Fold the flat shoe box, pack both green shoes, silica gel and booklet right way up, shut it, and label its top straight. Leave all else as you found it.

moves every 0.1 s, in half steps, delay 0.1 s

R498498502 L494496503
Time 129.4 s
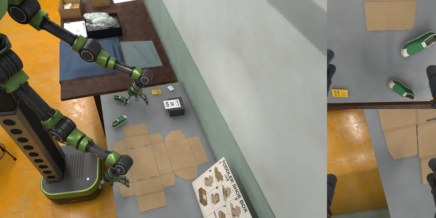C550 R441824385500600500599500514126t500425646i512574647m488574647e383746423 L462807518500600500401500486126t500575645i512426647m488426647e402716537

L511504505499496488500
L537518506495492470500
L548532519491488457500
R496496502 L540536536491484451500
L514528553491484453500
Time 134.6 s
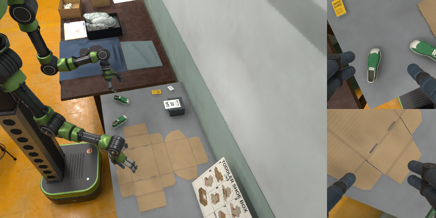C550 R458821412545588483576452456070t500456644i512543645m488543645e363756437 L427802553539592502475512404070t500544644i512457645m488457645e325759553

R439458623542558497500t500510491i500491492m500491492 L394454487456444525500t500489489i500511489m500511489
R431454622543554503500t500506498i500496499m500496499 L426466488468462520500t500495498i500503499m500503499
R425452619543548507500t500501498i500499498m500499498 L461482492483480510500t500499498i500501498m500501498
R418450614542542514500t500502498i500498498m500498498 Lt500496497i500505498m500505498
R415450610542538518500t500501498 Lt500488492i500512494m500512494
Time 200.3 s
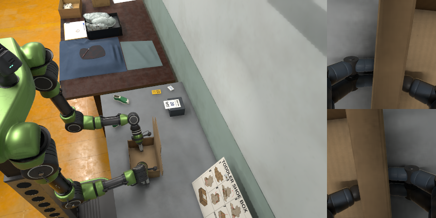C550 R483858411517599503517500401008t500489626i512514630m488514630e399792360 L473858467516599503517500401009t500512626i512486630m488486629e378791467

Rt500491502i500508501m500507501 Lt500508502i500493501m500493501
Ri500506501m500505501 Lt500507502i500495501m500495501
Rt500495503 Lt500505502
Rt500497502 Lt500504501
R497532494t500494502i500502500m500503500 L496530500t500507502i500498500m500498500
R497516494 L496514500t500508502
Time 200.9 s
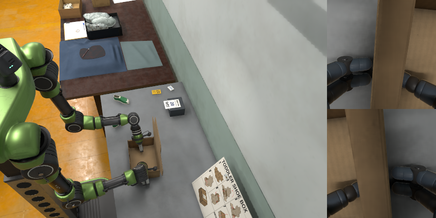C550 R483858411516599503517500401023t500481628i512521631m488520631e399792360 L473858467516599503517500401022t500519628i512479631m488479630e378791467

R497494494t500493502m500502500 L496492500t500508502i500498500m500498500
R491460493t500494503i500501500 L492460499502500496500t500507502
R485426494503498494500t500495502 L486424498501500494500t500504502
R479400494503500492500t500500501 L477398496501500492500t500499500
R473392495t500502499 L475390495t500497499
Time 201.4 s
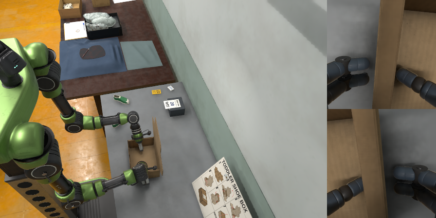C550 R482853411517599503517500401032t500473631i512523631m488523631e396793359 L473853467516599503517500401034t500528630i512477631m488477630e375792467

R475394495501500494500t500503499 L475394497500500496500t500496499
R481402496 L482402498500500496500
R490432497 L488432499
R494464499
hold
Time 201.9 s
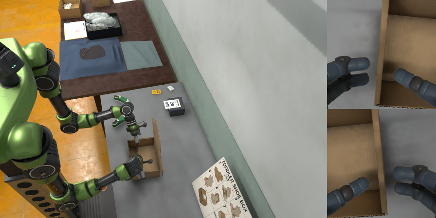C550 R478832410521598504517500402030t500476630i512523631m488523631e391792357 L468831466521598503517500401030t500524629i512477631m488477630e370792466

L496498498
hold
hold
hold
hold
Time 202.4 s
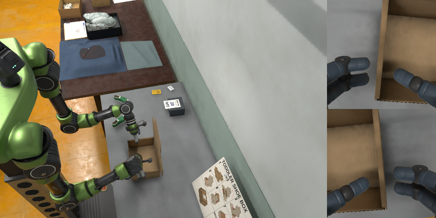C550 R478830410520598504517500402030t500476630i512523631m488523631e391792357 L468830466520598503517500401030t500524629i512477631m488477630e370792466

R500502500
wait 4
Lt500506506i500494506m500494506
Lt500522516i500478515m500478515
Lt500540516i500461516m500461516
Lt500540510i500457509m500457509
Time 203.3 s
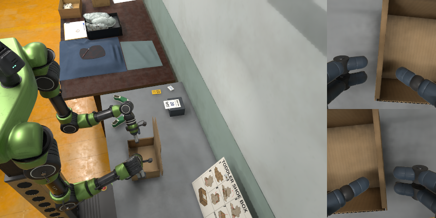C550 R478831410520598504517500402030t500476630i512523631m488523631e391792357 L468830466520598503517500401044t500531636i512470638m488470637e370792466

Lm500470502
Lt500514499i500485499m500485499
Lt500507499i500495499
hold
hold
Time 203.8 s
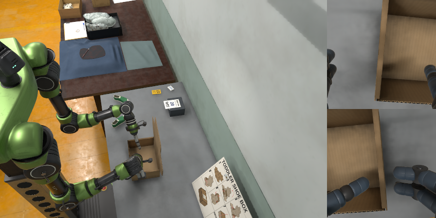C550 R478831410520598504517500402030t500476630i512523631m488523631e391792357 L468830466520598503517500401126t500573646i512426647m488426647e370792466

Rt500494506i500506506m500506506
Rt500478515i500522515m500522515
Rt500460516i500539516m500539516
Rt500460510i500543509m500543509
hold
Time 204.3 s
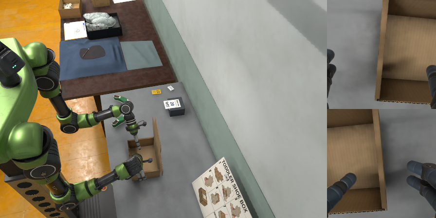C550 R478831410520598504517500402088t500447646i512551647m488551647e391792357 L468830466520598503517500401126t500575646i512426647m488426647e370792466

Rt500485499i500515499m500515499
Rt500493499i500505499m500505499
hold
R495498494500500498500t500503500i500496500m500496500 L497498506t500496500i500504500m500504500
R483486474498498496500t500512500i500488500m500488500 L486494542502494500500t500488500i500512500m500512500
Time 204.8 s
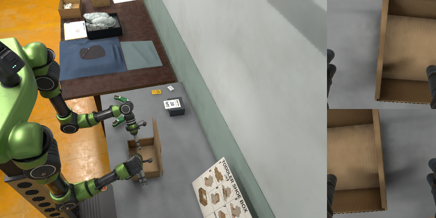C550 R478831410520598504517500402126t500425646i512573647m488573647e391792357 L468830466520598503517500401126t500575646i512426647m488426647e370792466

R468474447495496492500i500488500m500488500 L475488583502488500500i500512500
R456464428493494491500t500510499i500489499m500489499 L464488615502484500500t500490499i500511499m500510499
R451460419493494491500t500510499i500489499m500489499 L460490627502484500500t500490499i500511499m500510499
R453458419493492491500t500510500i500489500m500489500 L458496629504484500500t500489500i500512500m500511500
R455462422493494491500t500511500i500488500m500487500 L460500629504484500500t500488500i500513500m500512500
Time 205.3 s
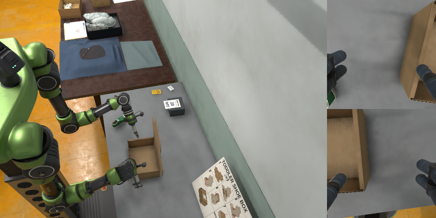C550 R471824397526597501521496402097t500442646i512555646m488555646e382791354 L462828486520598506526500403097t500558645i512445646m488444646e369792466

R470474445493496495500t500512500i500487500m500487500 L462506629504482500500t500488500i500513500m500512500
R483486472496498496500t500511500i500488500m500488500 L462512629504482500500t500488500i500512500m500512500
Rt500511500i500495500m500495500 L460514631504482500500t500488500i500512500m500512500
Rt500505500i500495500m500496500 L460516631504484502500t500488500i500512500m500512500
Rt500504500 L460514631504484502500t500496500i500501500m500502500
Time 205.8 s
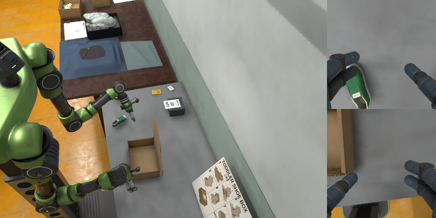C550 R466820389529596499523492403066t500458646i512541646m488541646e373789353 L454830514520597510538501407061t500540646i512463646m488461647e372792469

Rt500506499i500494500m500494500 L460514629504484502500t500491498i500507499m500507499
Rt500502500i500499500m500499500 L460514629504482500500t500497500i500503500m500503500
L461512621504484500500t500495500i500504500m500505500
Rm500501500 L471508586504488500500t500494500i500505500m500505500
Lt500482495i500513497m500514497
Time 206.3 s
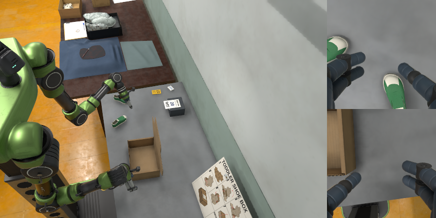C550 R466820389529596499523492403059t500461646i512537646m488538646e373789353 L446834541519597514548503412046t500532645i512469646m488468646e377791478

L493500513t500496500i500503500m500504500
Lt500505501i500497501m500498501
hold
hold
hold
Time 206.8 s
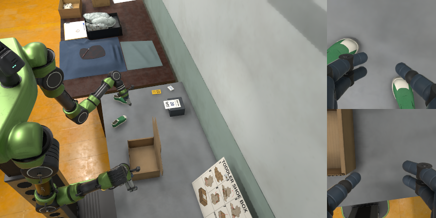C550 R466820389529596499523492403060t500461646i512538646m488538646e373789353 L445834544519597515550504413041t500530645i512471647m488471647e378790481

Li500499500
R500498496
hold
hold
R498500498
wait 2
B500502499
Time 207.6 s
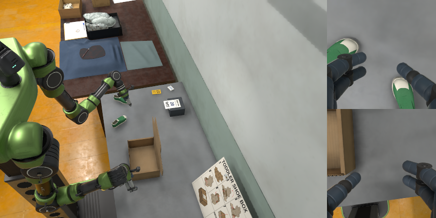C550 R466820389529596499523492403060t500461646i512538646m488538646e373789353 L445834544519597515550504413043t500531645i512470647m488471647e378790480

B502509495
B504519489
B505529483
L499504508498500500500 B507537478
B509545474
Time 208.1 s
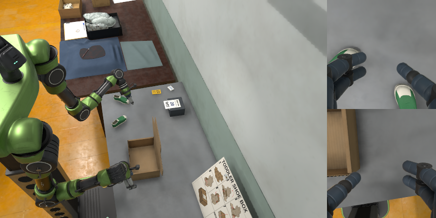C550 R465820393529596498519492402060t500461646i512538646m488538646e371789360 L450834550519597515546505411043t500531645i512470647m488471647e380790487

B510552470
B511557467
B512561465
B513563463
B513563463
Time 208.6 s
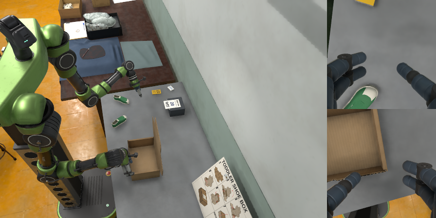C550 R461820412529596495507492401060t500461646i512538646m488538646e365789389 L466834569521597512535504407043t500531645i512470647m488471647e388790514

B513562463
B512560465
B511556468
B510550471
B508543475
